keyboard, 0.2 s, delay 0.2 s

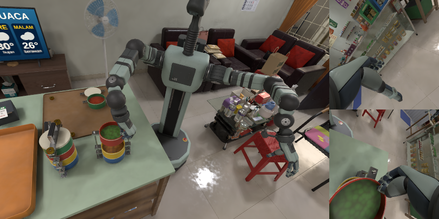R -91 615 470, -36 93 2, 90 36 -24, 0, tips 12 32 104, 19 43 105, 4 42 105, -8 36 47. L 584 584 367, 1 100 -5, -44 5 90, 81, tips 13 10 103, 18 -89 104, 3 -89 105, -11 -90 102. Base. Camera 810, 10 67 73, 99 -15 0

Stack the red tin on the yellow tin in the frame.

R> f4
